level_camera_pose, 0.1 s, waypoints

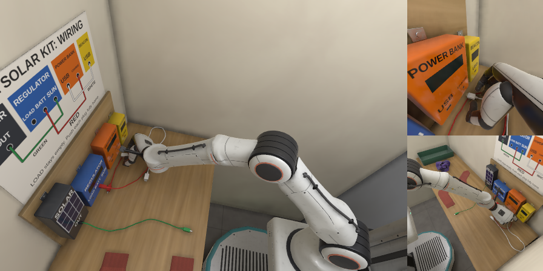R -219 848 560, -55 83 1, 0 -1 100, 15, tips 24 40 154, 25 93 157, 9 62 105, -14 57 94, -31 55 85. Camera 892, 12 75 65, 99 -16 0
R445712390445583501500499600015t500500500i500500500m500500500r500500500l500500500

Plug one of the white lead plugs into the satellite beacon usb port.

R441720396444583499496498600016m500500499l501501499
